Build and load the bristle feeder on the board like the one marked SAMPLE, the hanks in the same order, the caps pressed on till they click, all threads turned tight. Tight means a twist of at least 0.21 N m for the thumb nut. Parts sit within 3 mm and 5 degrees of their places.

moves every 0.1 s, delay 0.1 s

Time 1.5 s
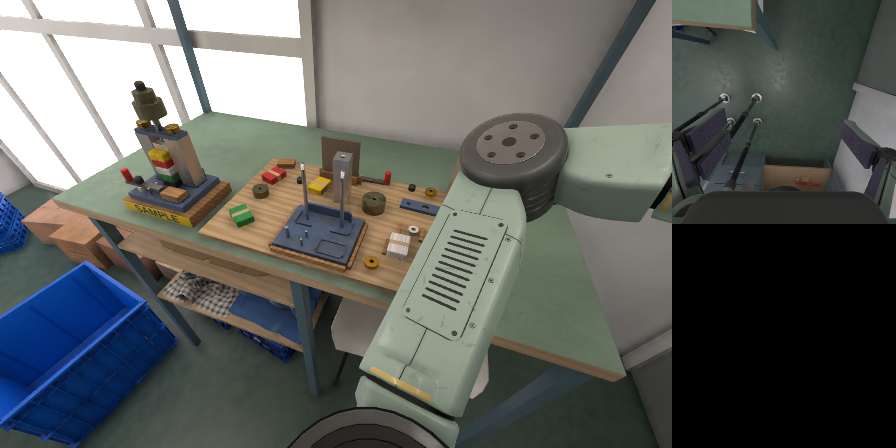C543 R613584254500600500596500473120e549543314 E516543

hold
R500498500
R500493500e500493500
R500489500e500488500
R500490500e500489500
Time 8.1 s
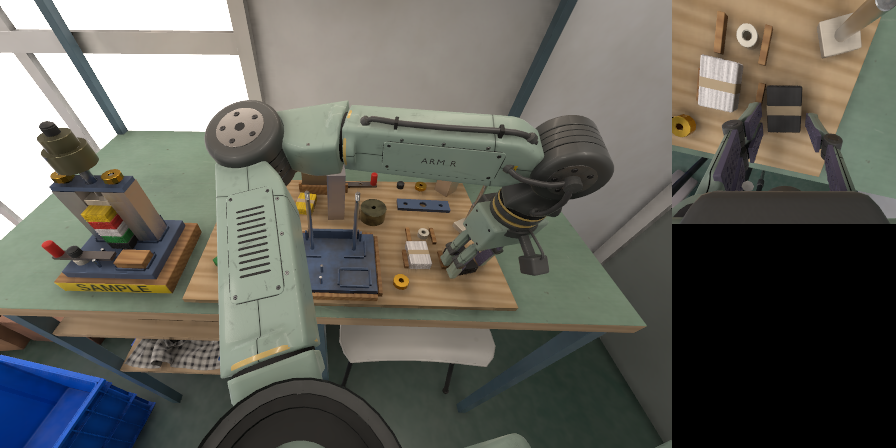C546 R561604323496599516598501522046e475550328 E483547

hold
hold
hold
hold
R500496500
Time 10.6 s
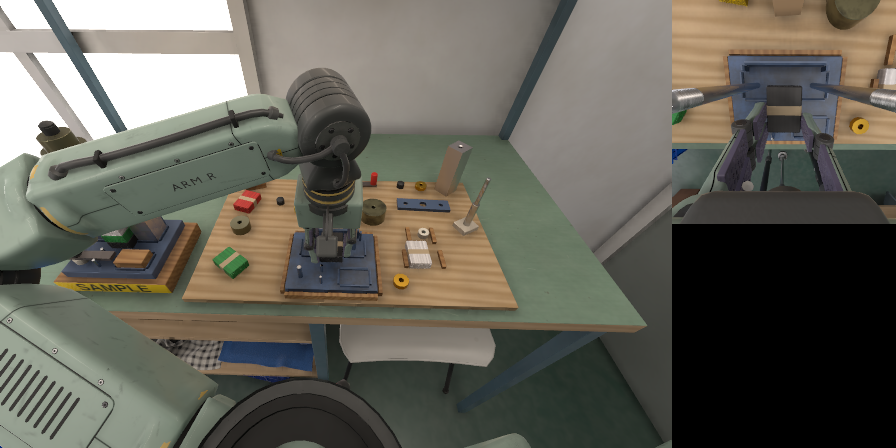C546 R499592321500599516600500498040e417551279 E483547

hold
R501505505
R501511510
R501514509
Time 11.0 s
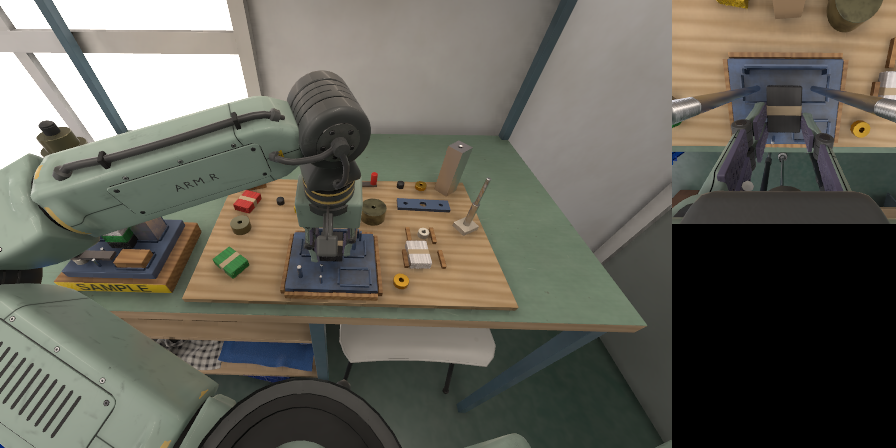C546 R499594323500599516600500498040e417552280 E483547

R501513506
R501510502
R500507500
R500504500
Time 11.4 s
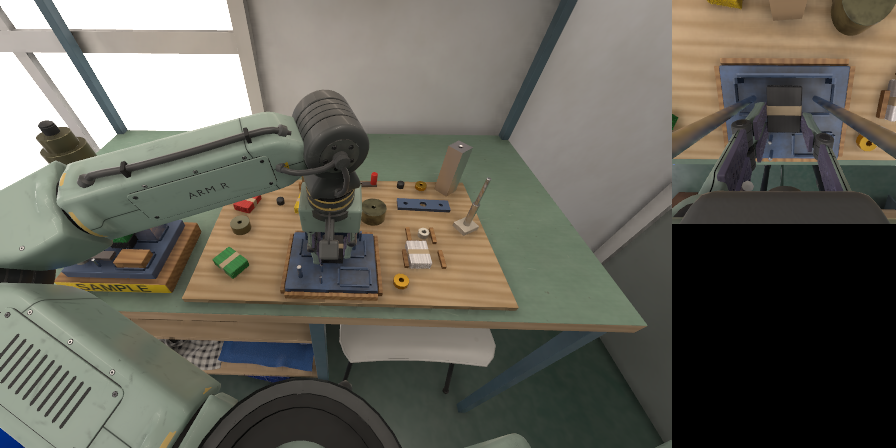C546 R499599325500599516600500498040e417554281 E483547

hold
hold
R500501500500500500510
R500501500500500500505
hold
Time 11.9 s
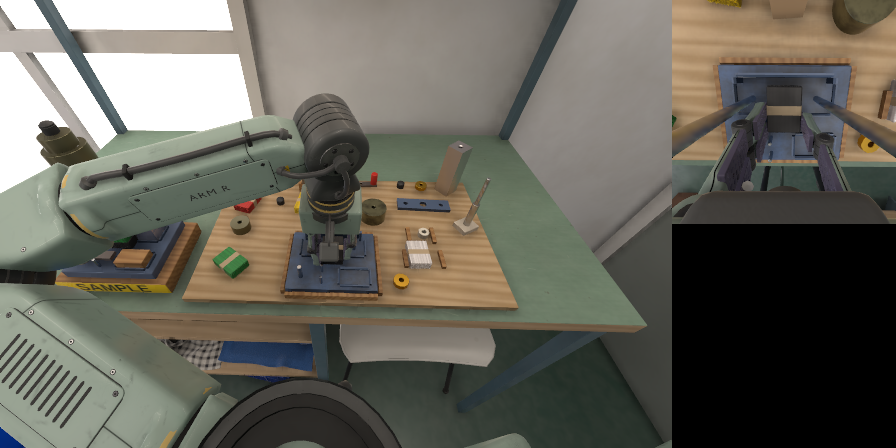C546 R499599325500599516600501498044e417554281 E483547

hold
hold
hold
R500494500
R499487499
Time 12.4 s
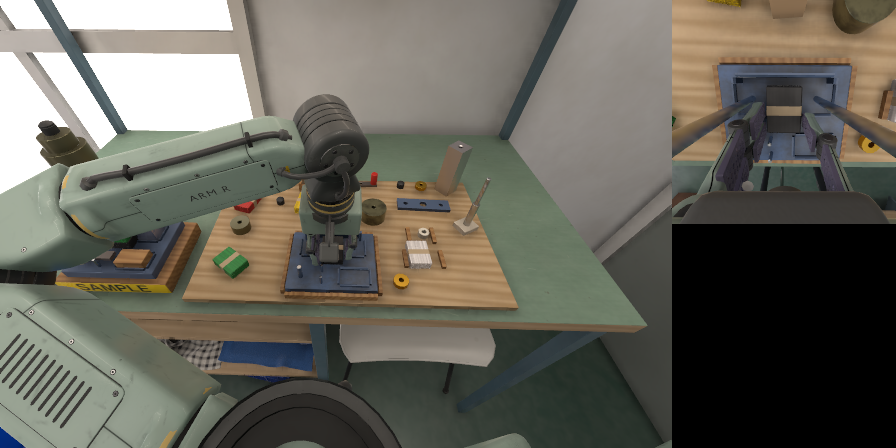C546 R499598325500599516600500498045e417554281 E483547

R496479495
R492474491500499500520
R486471490499499500500e496490483
R482470493498498500500
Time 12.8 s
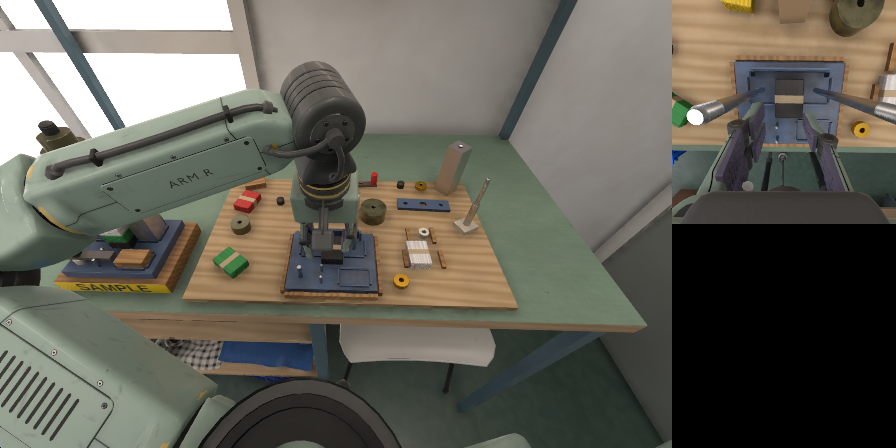C546 R496588322500599516600500499052e416550276 E483547

R484476504498497500500
R487483517498497500500
R488490532498496500500
R487495543498495501500
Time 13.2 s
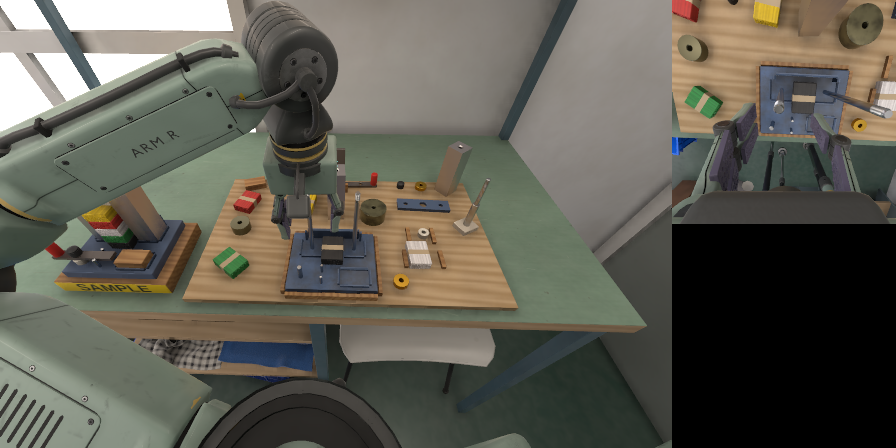C546 R489579328500599513600500504065e417549276 E483547

R484500548498494500500e510497519
R480503550498493500500e509499518
R474505548498493500500e507502516
R469507543498493500500e505504512
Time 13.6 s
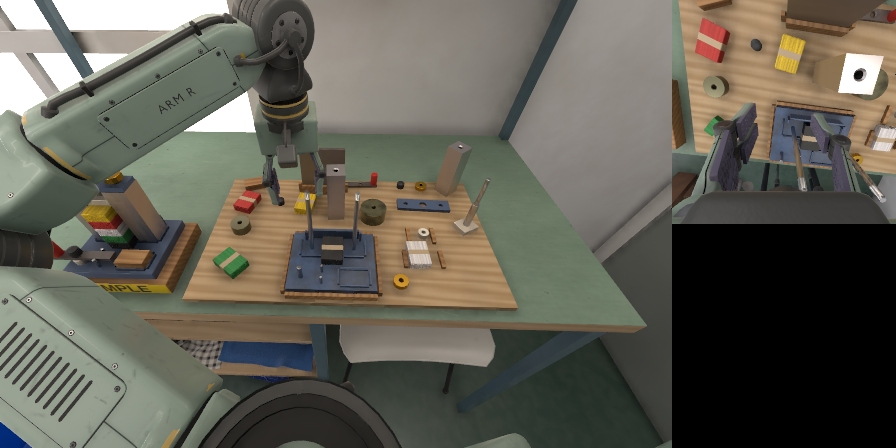C546 R481580349499600508599500513065e420549284 E483547

R463508541498493500500e504506511
R461509538498493500500e504507511
R462511536498493500500e504504509
R462512536498494500500e508494509
